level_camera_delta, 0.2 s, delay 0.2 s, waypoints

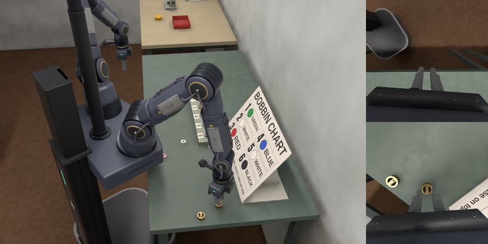R 144 1112 853, 0 100 0, 56 0 83, 22. L -305 992 1619, 0 100 0, -2 0 100, 15. Base. Camera 1155, 0 65 76, 100 0 0

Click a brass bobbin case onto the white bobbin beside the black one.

R499513500500500500500 L500500501500500500500 B499501500
